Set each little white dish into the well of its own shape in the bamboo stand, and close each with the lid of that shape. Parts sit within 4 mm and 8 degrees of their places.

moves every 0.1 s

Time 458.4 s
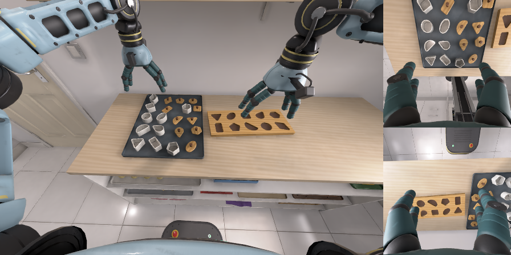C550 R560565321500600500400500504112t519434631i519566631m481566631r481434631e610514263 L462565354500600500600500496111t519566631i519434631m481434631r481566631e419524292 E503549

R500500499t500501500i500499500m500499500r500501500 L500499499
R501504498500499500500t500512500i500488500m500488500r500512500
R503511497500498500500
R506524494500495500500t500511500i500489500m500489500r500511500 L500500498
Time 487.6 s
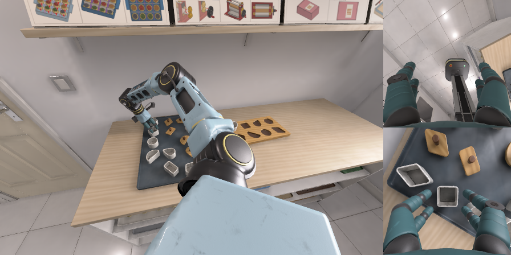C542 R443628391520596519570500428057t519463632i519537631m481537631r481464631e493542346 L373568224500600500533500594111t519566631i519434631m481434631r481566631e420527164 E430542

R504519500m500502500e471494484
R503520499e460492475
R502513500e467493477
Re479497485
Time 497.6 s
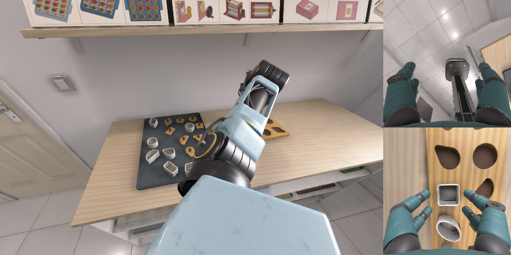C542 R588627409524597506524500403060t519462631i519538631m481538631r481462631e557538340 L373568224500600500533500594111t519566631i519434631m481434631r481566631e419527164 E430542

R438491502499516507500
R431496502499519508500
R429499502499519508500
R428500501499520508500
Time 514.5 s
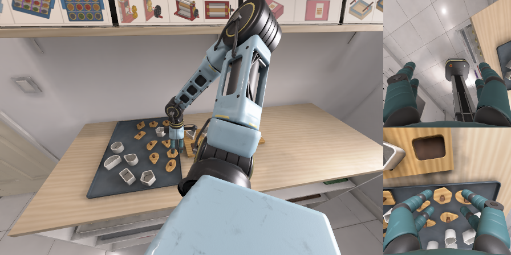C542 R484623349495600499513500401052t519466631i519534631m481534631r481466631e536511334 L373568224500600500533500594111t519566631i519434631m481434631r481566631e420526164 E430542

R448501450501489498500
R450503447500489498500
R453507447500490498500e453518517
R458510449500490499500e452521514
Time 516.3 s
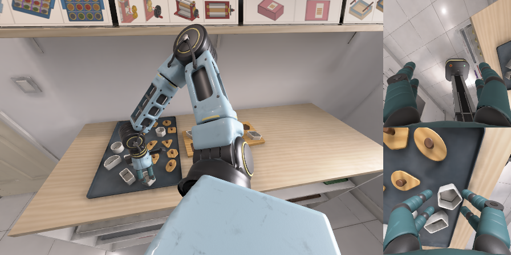C542 R457629319500600500533500406052t519466631i519534631m481534631r481466631e508521343 L373568224500600500533500594111t519566631i519434631m481434631r481566631e420526164 E430542

hold
R498504497501501500500t500497500i500503500m500503500r500497500
R496510495500502500500e488509502
R496515496e488516506
R497518497e490517507
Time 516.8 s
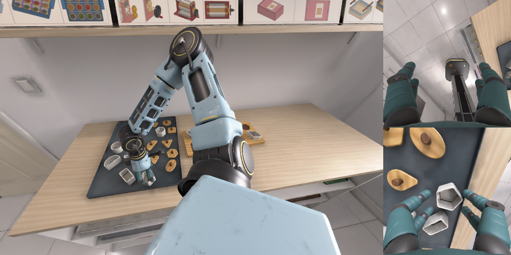C542 R456632318500600500532500405057t519463631i519536631m481536631r481464631e505523343 L373568224500600500533500594111t519566631i519434631m481434631r481566631e420526164 E430542

R500516499e491513504
R501512499e492508502
R501506499e495504501
Re497502500
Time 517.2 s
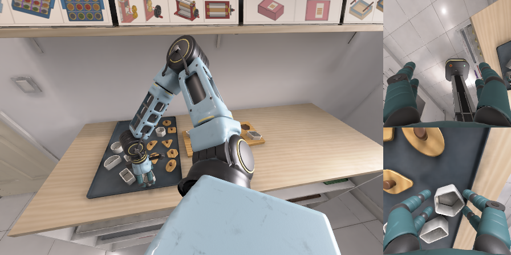C542 R456636318500600500532500405057t519463631i519536631m481537631r481463631e503526344 L373568224500600500533500594111t519566631i519434631m481434631r481566631e420526164 E430542

hold
hold
hold
Rt500506500i500494500m500494500r500506500
Rt500512500i500488500m500488500r500512500
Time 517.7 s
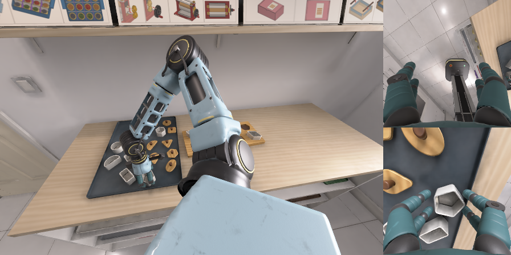C542 R456636318500600500532500405056t519464631i519536631m481536631r481464631e502526344 L373568224500600500533500594111t519566631i519434631m481434631r481566631e420526164 E430542

Rt500512500m500488500r500512500
Rt500503500i500495499m500494499r500506499
Rt500505499i500490498m500489498r500510498
Rt500510497i500482495m500481495r500518495
R501498499t500512497i500481495m500480495r500519495
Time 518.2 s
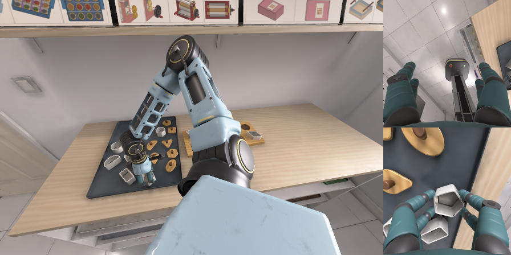C542 R456636318500600500532500405040t519472631i519528631m481529631r481471631e502526344 L373568224500600500533500594111t519566631i519434631m481434631r481566631e420526164 E430542

R501491499
R501483500
R502473501m500482495
R505467504501499500500
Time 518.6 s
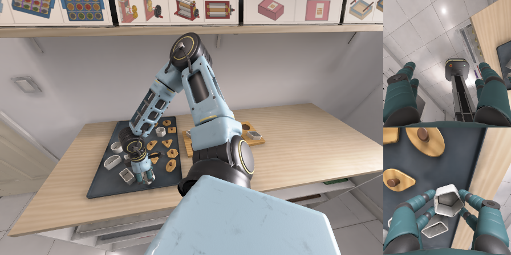C542 R456632318500600500532500405039t519472630i519528631m481528631r481471631e506525344 L373568224500600500533500594111t519566631i519434631m481434631r481566631e420526164 E430542

R512468516501497500500
R521473529501495500500
R532483541500492500500
R540491546500490499500e558505499
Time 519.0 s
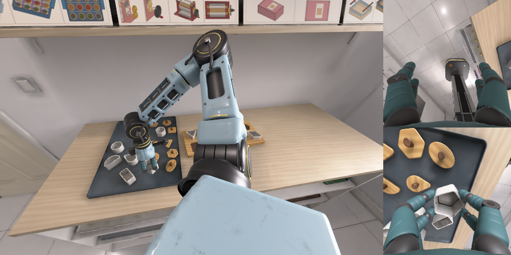C542 R461622327499600500536501407039t519472630i519528631m481528631r481471631e523524346 L373568224500600500533500594111t519566631i519434631m481434631r481566631e420526164 E430542

R546496547500488499500e549494489
R549498547501488499500e540484482
R552499545501488499500e534480478
R554499543501488499500
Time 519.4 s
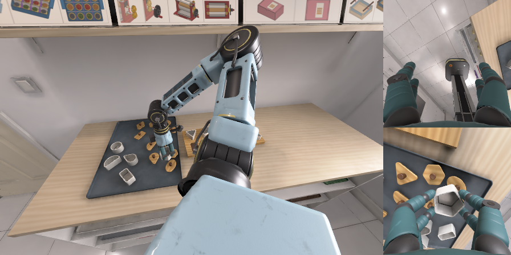C542 R476622343499600499549500413039t519472630i519528631m481528631r481471631e539521341 L373568224500600500533500594111t519566631i519434631m481434631r481566631e420527164 E430542

R557499540501488499500
R560499537502488499500
R563499534502488499500
R564499530501488499500
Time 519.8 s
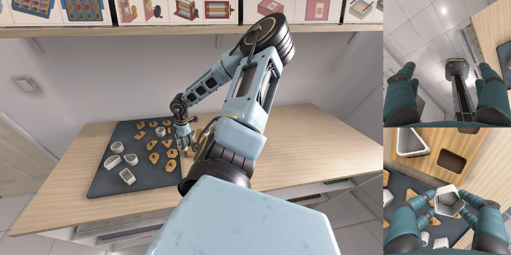C542 R495622356499600500561500421039t519472630i519528631m481528631r481471631e549516333 L373568224500600500533500594111t519566631i519434631m481434631r481566631e420527164 E430542

R565498526501489499500
R566498522501489499500
R563499518501490499500
R557501514501490499500
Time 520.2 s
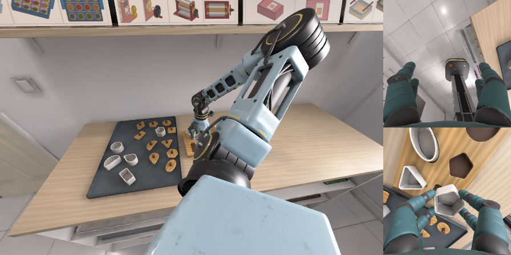C542 R517622364499600500571501429039t519472630i519528631m481528631r481471631e558514325 L373568224500600500533500594111t519566631i519434631m481434631r481566631e420527164 E430542

R544502509501493499500
R531503505501495499500
R517502502
hold
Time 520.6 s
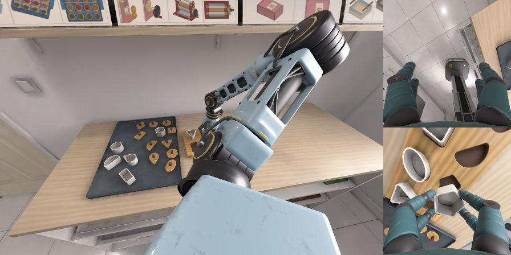C542 R528623367499600500575501434039t519472630i519528631m481528631r481471631e562515321 L373568224500600500533500594111t519566631i519434631m481434631r481566631e419527165 E430542

hold
R502498499500500499500
hold
R501499499
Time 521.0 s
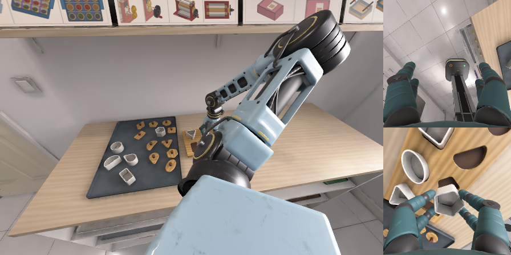C542 R529623367500600500576500435039t519472630i519528631m481528631r481471631e562515321 L373568224500600500533500594111t519566631i519434631m481434631r481566631e419527164 E430542

R502502500
R503507502500499500500
R505513503500498499500
R504518503
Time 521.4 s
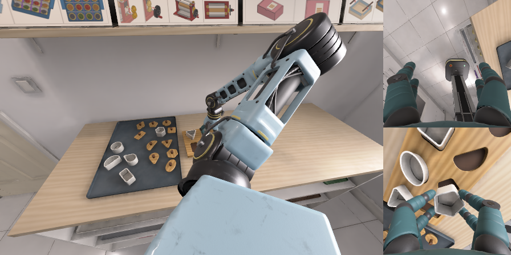C542 R530625368500600500576500435039t519472630i519528631m481528631r481471631e561516323 L373568224500600500533500594111t519566631i519434631m481434631r481566631e419527165 E430542

R504519501
R502516500500499500500
R501512499
R500510499
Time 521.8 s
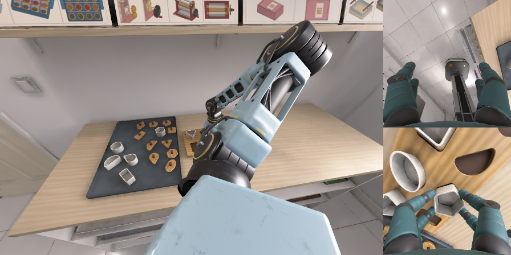C542 R530631368501600500577499436039t519472630i519528631m481528631r481471631e560519327 L373568224500600500533500594111t519566631i519434631m481434631r481566631e419527164 E430542

R501509499500500500500
R501508499
R501506499
hold
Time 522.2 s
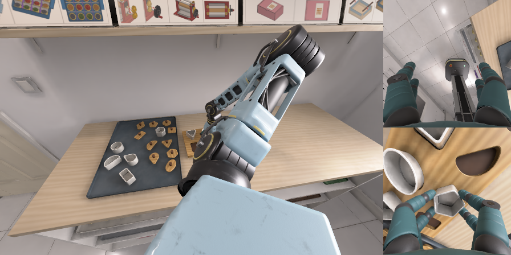C542 R531634368501600499577499436039t519472630i519527631m481528631r481471631e559521329 L373568224500600500533500594111t519566631i519434631m481434631r481566631e420527165 E430542

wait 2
R501500499t500508498i500487497m500486496r500514496
Rt500503499i500496499m500495499r500505499
Rt500499500i500501500m500501500r500499500
Rt500497500i500503500m500503500r500497500
Rt500495500i500505500m500505500r500495500
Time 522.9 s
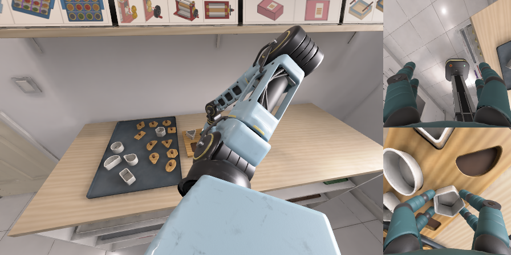C542 R531635368501600499577499436043t519470630i519529631m481530631r481469631e559521329 L373568224500600500533500594111t519566631i519434631m481434631r481566631e420527165 E430542

Rt500493500i500508500m500507500r500493500
Ri500506500r500495500
Rm500503500
R500498499r500499500
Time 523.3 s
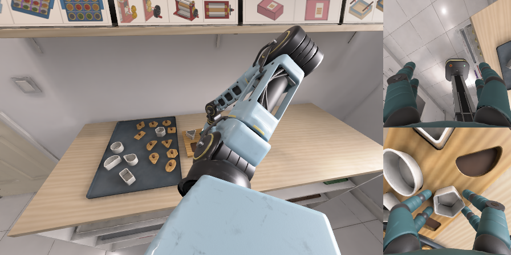C542 R531635368501600499577499436056t519464630i519536631m481536631r481464631e559521329 L373568224500600500533500594111t519566631i519434631m481434631r481566631e419527164 E430542

R500491499
R500483498
R496476498e507492486
R490473497500500501500
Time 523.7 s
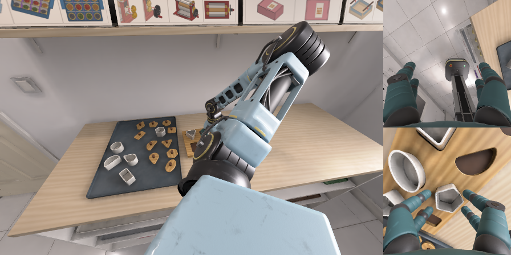C542 R530630368501600500577499436056t519464630i519536631m481536631r481464631e560519326 L373568224500600500533500594111t519566631i519434631m481434631r481566631e419527164 E430542

R474476494499500502500
R457482492498500502500
R443490489497500502500
R437496488496499503500
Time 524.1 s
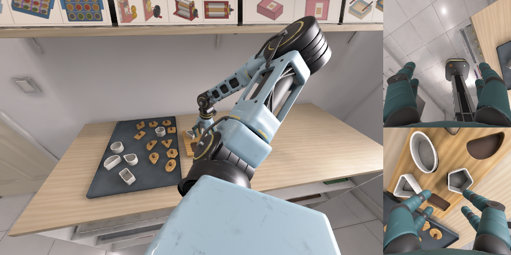C542 R518623366499600498577499436056t519464630i519536631m481536631r481464631e558517327 L373567224500600500533500594111t519566631i519434631m481434631r481566631e419527165 E430542

R434499487496499504500
R434499486496499504500
R434499485497500504500
R434499485497500504500
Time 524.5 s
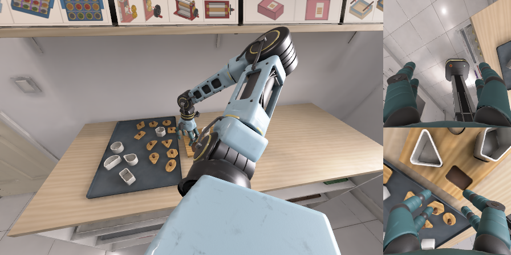C542 R495623362496600494578499437056t519464630i519536631m481536631r481464631e552522336 L373568224500600500533500594111t519566631i519434631m481434631r481566631e420526164 E430542

R434499484497500504500e479535530
R434499484497499504500
R435499483497499504500
R435500483497499504500
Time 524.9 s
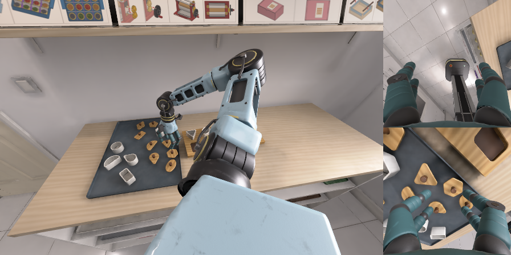C542 R473623357493599490579499438056t519464630i519536631m481536631r481464631e544536346 L373568224500600500533500594111t519566631i519434631m481434631r481566631e420527164 E430542

R435500483497500504500
R435500483497500504500
R436500483497501504500e455599503
R435500482497501504500e443582495
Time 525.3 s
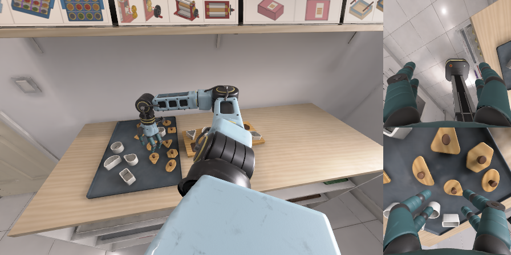C542 R451624351490598485579499438056t519464630i519536631m481536631r481464631e533565352 L373568224500600500533500594111t519566631i519434631m481434631r481566631e420526164 E430542

R434500480498500504500
R433500478498499503500
R434501477498499503500
R435502478498499503500
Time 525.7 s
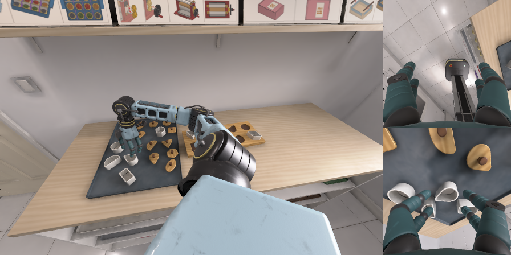C542 R429624345487597481579499438057t519464630i519536631m481536631r481464631e511582348 L373567224500600500533500594111t519566631i519434631m481434631r481566631e420526164 E430542

R440504480499499504500
R448506482499499504500
R461507486
R474506490
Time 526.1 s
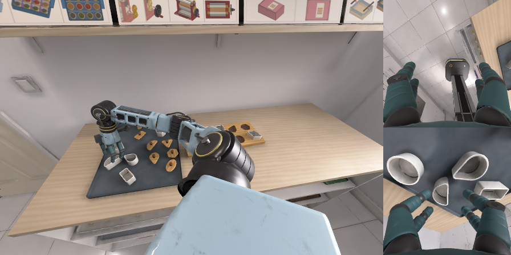C542 R410626339484596478579499439057t519463630i519536631m481536631r481464631e494585341 L373568224500600500533500594111t519566631i519434631m481434631r481566631e420526164 E430542

R486503495
hold
R499500499
R501500499500500501500
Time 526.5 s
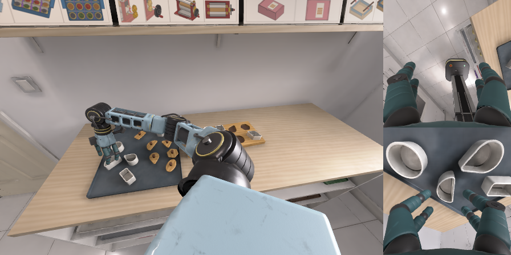C542 R407627337484596479579500439057t519464630i519536631m481536631r481464631e491585340 L373567224500600500533500594111t519566631i519434631m481434631r481566631e420526164 E430542

hold
hold
R501505501500501500500t499502500i500497500m500497500r500503500
R501512503500502500500t499507500i500490499m500490499r500510499
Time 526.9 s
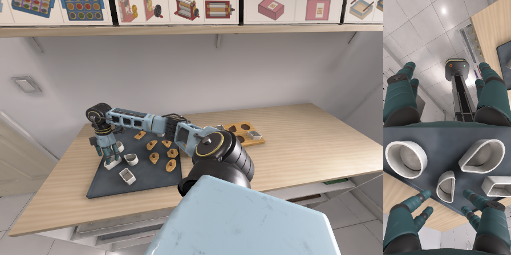C542 R407627338483596478579500439056t519464630i519536631m481536631r481464631e491586340 L373567224500600500533500594111t519566631i519434631m481434631r481566631e420526164 E430542

R501519503500502500500t500502500i500497500m500497500r500503500
R502523501t500507500i500489499m500489499r500511499
R502520500t500500501i500502501m500501501r500499501
R502514499
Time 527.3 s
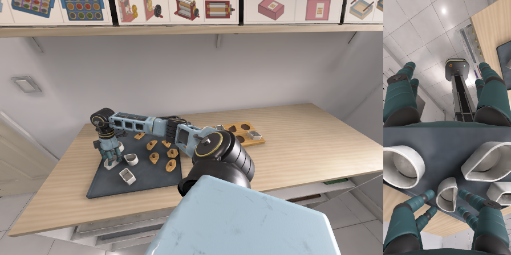C542 R407634338483596478578500438042t519470631i519528630m481528631r481472631e492588339 L373567224500600500533500594111t519566631i519434631m481434631r481566631e420526164 E430542

R501507499
Rt500499500i500502500m500503500
hold
hold
hold
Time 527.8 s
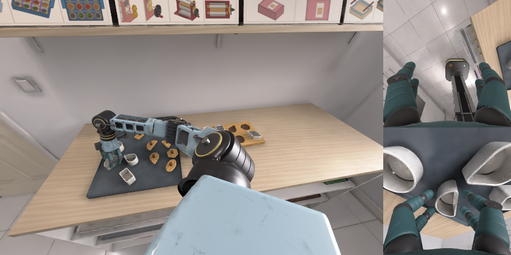C542 R407636338483596479578500438048t518468631i519532631m481532631r481469632e492588339 L373567224500600500533500594111t519566631i519434631m481434631r481566631e420526164 E430542

hold
hold
R501499499
R501499498
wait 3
Rt500506500i500494500m500494500r500507500
Rt500512500i500488500m500488500r500512500
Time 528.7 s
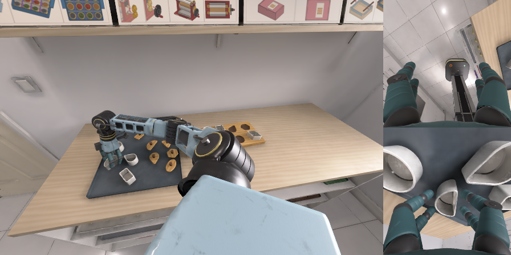C542 R407636338483596479578500438046t518469631i519531631m481531631r481470632e492588339 L373567224500600500533500594111t519566631i519434631m481434631r481566631e420526164 E430542

Rt500512500i500488500m500488500
Rt500504499i500494499m500494499r500507498
Rt500506497i500488496m500488496r500512495
Rt500511495i500481493m500481493r500520492
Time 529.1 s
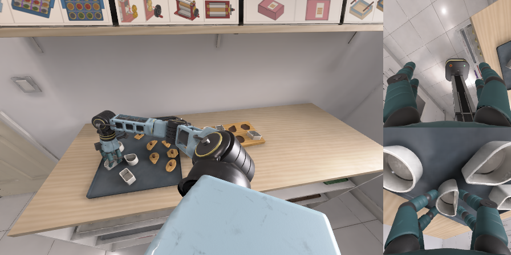C542 R407636338483596479578500438032t519476631i519524631m481525631r481477631e492588339 L373567224500600500533500594111t519566631i519434631m481434631r481566631e420526164 E430542

R501498499t500512496i500480493m500480493r500520493
R501490499
R502481500
R503470500
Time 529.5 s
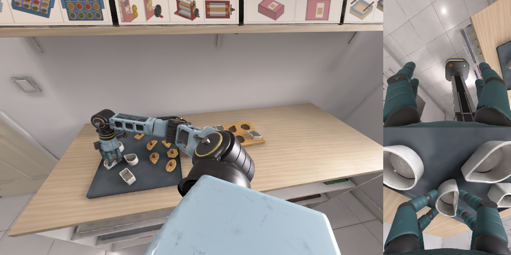C542 R407634338483596479578500438030t519477630i519523631m481524631r481477631e492587339 L373567224500600500533500594111t519566631i519434631m481434631r481566631e420526164 E430542

R506464500500499500500
R518465504500494500500
R533471509500489500500
R549481514500483500500
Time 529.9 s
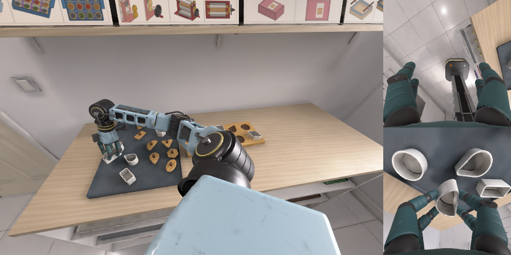C542 R412623340483596478581501442030t519477630i519523631m481524631r481477631e496584343 L373568224500600500533500594111t519566631i519434631m481434631r481566631e420526164 E430542

R559489517500479500500
R565495518499477499500e549491515
R567498518499476499500
R568499517499475499500
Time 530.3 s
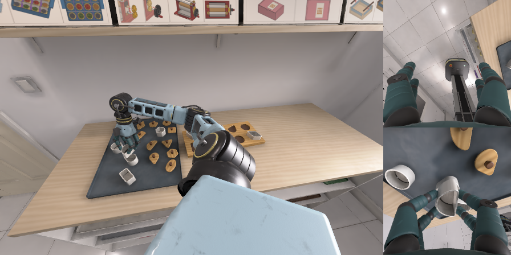C542 R432621346489596475593501463030t519477630i519523631m481524631r481477631e513581348 L373568224500600500533500594111t519566631i519434631m481434631r481566631e420526164 E430542

R568500518500475499500
R569500517500475499500
R569499517500475499500
R569498516500476499500
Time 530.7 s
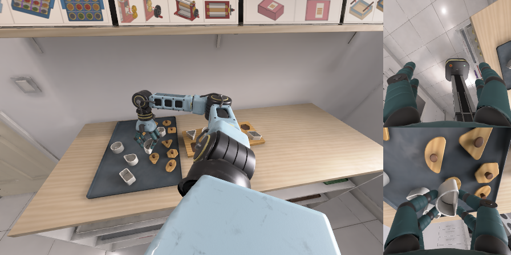C542 R455621352497596473600501491030t519477630i519523631m481524631r481477631e532567352 L373568224500600500533500594111t519566631i519434631m481434631r481566631e420526164 E430542

R568498515500476499500e532413492
R568498514500476499500
R569498515500476499500
R569498515500476499500
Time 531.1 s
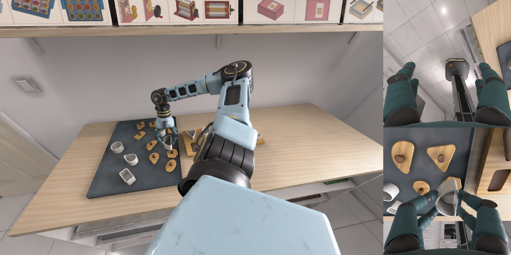C542 R474621357504596473599500516030t519477630i519523631m481524631r481477631e542539348 L373568224500600500533500594111t519566631i519434631m481434631r481566631e420527164 E430542

R570498515500476499500
R570498515500476499500
R570498514500476499500
R570499513500476499500
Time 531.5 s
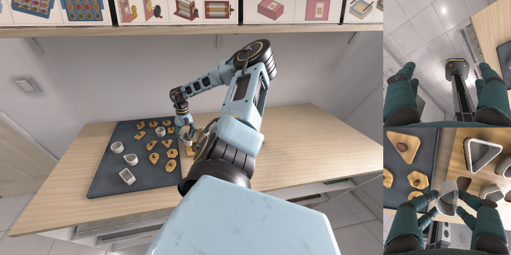C542 R500621363512596476589500546030t519477630i519523631m481524631r481477631e548527341 L373568224500600500533500594111t519566631i519434631m481434631r481566631e420527164 E430542

R569499512500476499500
R569499512500476499500
R570499512500476499500
R570499512500476499500
